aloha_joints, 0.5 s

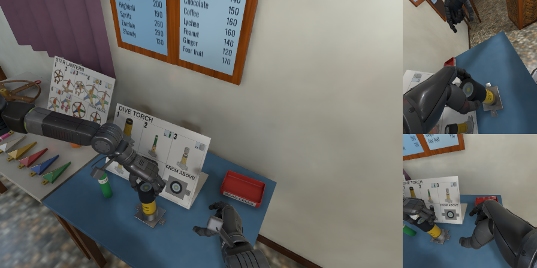R joints 29 51 -6 132 66 -72 65, 440 -177 233, 6 70 -71, 100 -8 0, 41, tips 15 8 124, 15 85 126, 6 43 74, -10 40 66, -21 39 59. L joints 109 39 -107 107 102 -42 -8, 461 49 162, 0 0 -100, -31 95 1, 50, tips 17 -14 125, 24 -79 126, 6 -79 125, -10 -42 56, -22 -42 51. Torso joints 221. Base. Camera 149 -278 819, 67 32 -67, 49 -87 7
[1.899, 0.684, -1.876, 1.873, 1.775, -0.728, -0.146, 0.52, 0.017, -0.014, 0.125, 0.024, -0.079, 0.126, 0.006, -0.079, 0.125, -0.010, -0.042, 0.056, -0.022, -0.042, 0.051, 0.499, 0.894, -0.111, 2.297, 1.155, -1.258, 1.135, 0.43, 0.015, 0.008, 0.124, 0.015, 0.085, 0.126, 0.006, 0.043, 0.074, -0.010, 0.040, 0.066, -0.021, 0.039, 0.059, 0.221, 0.000, 0.000, 0.000]

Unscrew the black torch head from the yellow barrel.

[1.907, 0.628, -1.858, 2.092, 1.052, -1.029, 1.184, 0.36, 0.018, -0.045, 0.117, 0.023, -0.062, 0.122, 0.006, -0.064, 0.121, -0.011, -0.042, 0.056, -0.022, -0.042, 0.051, 0.497, 0.893, -0.111, 2.295, 1.154, -1.257, 1.133, 0.43, 0.015, 0.008, 0.125, 0.015, 0.085, 0.126, 0.006, 0.043, 0.074, -0.010, 0.040, 0.066, -0.021, 0.039, 0.060, 0.222, 0.000, 0.000, 0.000]
